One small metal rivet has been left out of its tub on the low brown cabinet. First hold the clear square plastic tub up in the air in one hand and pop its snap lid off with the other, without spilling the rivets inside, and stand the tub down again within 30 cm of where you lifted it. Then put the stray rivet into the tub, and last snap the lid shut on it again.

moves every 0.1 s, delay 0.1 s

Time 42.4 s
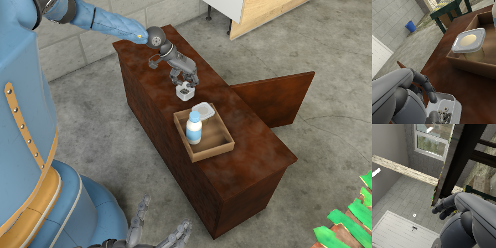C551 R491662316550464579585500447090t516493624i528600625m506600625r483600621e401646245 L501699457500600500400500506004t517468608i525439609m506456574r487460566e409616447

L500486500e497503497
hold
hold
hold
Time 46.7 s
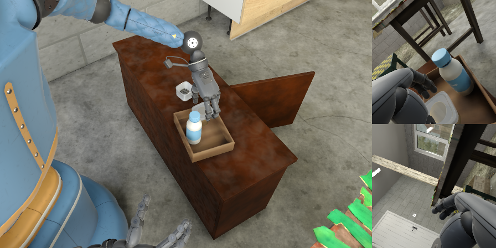C551 R491662316550465579585500447090t516493624i528600625m506600625r483600621e401646245 L517695422501600498445502584072t517497624i528409625m506409625r487460567e435618448

hold
L499499500
Lt500499500i500503500m500503500
Lt500497500i500505500m500505500
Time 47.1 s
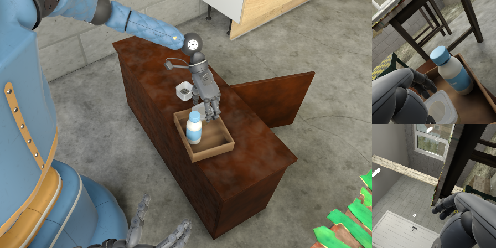C551 R491662316550464579585500447090t516493624i528600625m506600625r483600621e401646245 L517695422501600498445502584072t517497624i528409625m506409625r487460567e436618448

Lm500505500
Lt500497500i500505500m500505500
Lt500501500i500505500m500505500
Li500501500m500501500
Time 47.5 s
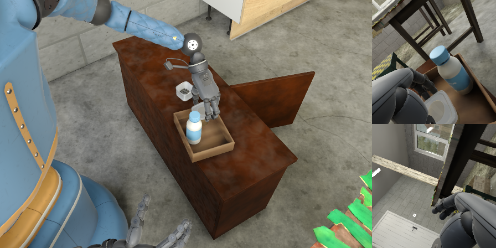C551 R491662316550465579585500447090t516493624i528600625m506600625r483600621e401646245 L517695422501600498445502584065t517495624i527414625m506414625r487460567e436618448

Lt500494500i500501500m500501500r500500499
Lt500487500i500502500m500502499r500500497
L499497500t500485500i500505500m500505499
L499492500m500506499r500500497
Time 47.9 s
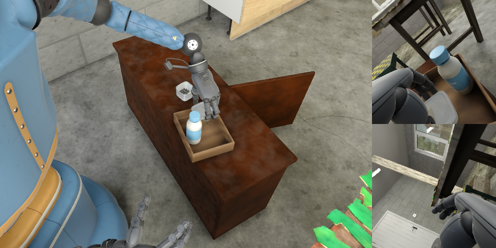C551 R491662316550465579585500447090t516493624i528600625m506600625r483600621e401646245 L517695422501600498445502584063t517494624i527414625m506414625r487460565e435618448

L499487500t501487500i499508500m500508499r500500497
L497483505r500500497
L494482513500499500500r500500497
L487490526499497500500r500500497
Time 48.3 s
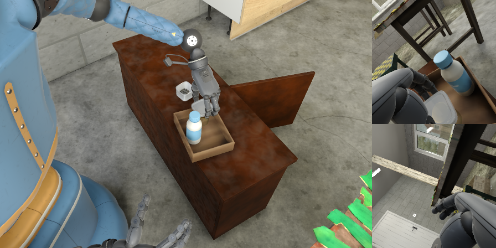C551 R491662316550464579585500447090t516493624i528600625m506600625r483600621e401646245 L516690424501600499445502583062t516494624i527415625m506415624r487460561e433614451

L481501539499495500500
L478506545500494500500r500499498
L478506545501494500500
L479506543501495500500
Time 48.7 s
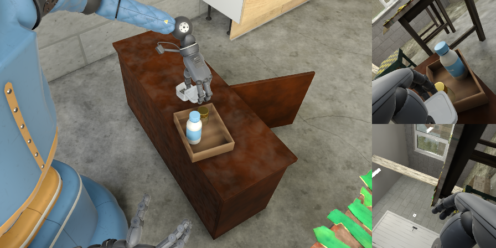C551 R491662316550464579585500447090t516493624i528600625m506600625r483600621e401646245 L508691441501600498439503579062t516494624i527415625m506415624r487459558e426612453

L481507539500496500500t502486499r500499498
L487511526500497500500
L494513512
L498508504
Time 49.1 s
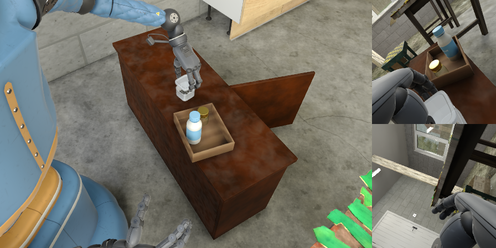C551 R491662316550465579585500447090t516493624i528600625m506600625r483600621e401646245 L501695455502600498434503575062t517494624i527415625m506415624r487458557e425614451

hold
hold
hold
L500503499
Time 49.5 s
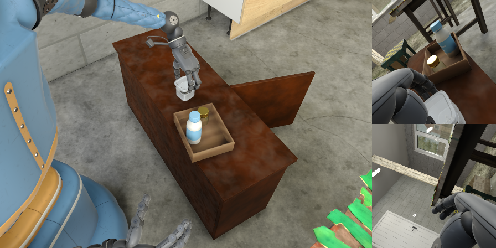C551 R491662316549465579585500447090t516493624i528600625m506600625r483600621e401646245 L501697456502600498435503576062t517494624i527415625m506415624r487458556e426614451

L500508499
L500508499
L500506499
L500505499
